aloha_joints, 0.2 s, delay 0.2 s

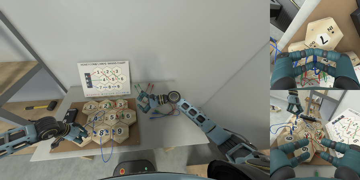R joints 15 41 -31 105 101 -53 5, 451 -47 189, 16 92 -35, 95 -5 30, 25, tips 18 -20 109, 19 20 109, -19 20 109, -19 -20 109. L joints 67 92 -103 134 -117 50 94, 327 290 94, 18 -18 -97, 71 71 0, 0, tips 19 3 110, 19 -7 111, -19 -9 109, -19 8 109. Torso joints 774. Base. Head -5 48. Camera 130 -6 673, 67 -6 -74, -9 -100 0
[1.177, 1.599, -1.796, 2.334, -2.045, 0.875, 1.635, 0.00, 0.019, 0.003, 0.110, 0.019, -0.007, 0.111, -0.019, -0.009, 0.109, -0.019, 0.008, 0.109, 0.268, 0.708, -0.546, 1.834, 1.771, -0.922, 0.094, 0.22, 0.018, -0.020, 0.109, 0.019, 0.020, 0.109, -0.019, 0.020, 0.109, -0.019, -0.020, 0.109, 0.774, 0.000, 0.000, 0.000, -0.087, 0.837]

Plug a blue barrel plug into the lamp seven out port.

[1.133, 1.539, -1.825, 2.285, -2.126, 0.838, 1.690, 0.00, 0.019, -0.003, 0.106, 0.019, 0.002, 0.104, -0.019, -0.002, 0.104, -0.019, 0.002, 0.105, 0.492, 0.815, -0.594, 1.781, 1.597, -1.171, -0.319, 0.22, 0.019, -0.020, 0.109, 0.019, 0.020, 0.109, -0.019, 0.019, 0.109, -0.019, -0.019, 0.109, 0.774, 0.000, 0.000, 0.000, -0.087, 0.837]
